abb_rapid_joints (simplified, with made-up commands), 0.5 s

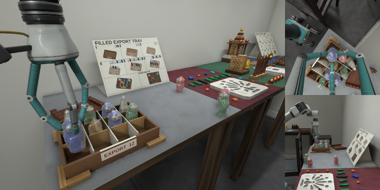R joints 134 -3 -104 90 124 -77 82, 525 191 124, 0 -1 -100, 100 6 0, 32, tips 0 -23 199, 20 11 199, -19 10 199. Torso joints 208. Base. Camera 211 219 320, 74 -53 -41, -58 -81 -1
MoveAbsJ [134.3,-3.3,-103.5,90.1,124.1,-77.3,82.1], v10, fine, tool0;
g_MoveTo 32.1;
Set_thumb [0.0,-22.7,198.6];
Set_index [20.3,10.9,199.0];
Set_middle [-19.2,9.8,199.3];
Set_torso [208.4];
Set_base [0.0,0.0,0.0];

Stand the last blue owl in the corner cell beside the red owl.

MoveAbsJ [131.5,-4.2,-107.1,92.9,120.5,-72.5,83.8], v100, fine, tool0;
g_MoveTo 17.3;
Set_thumb [0.0,-14.0,196.3];
Set_index [7.8,3.6,195.0];
Set_middle [-6.0,1.3,195.2];
Set_base [0.0,-0.1,0.0];
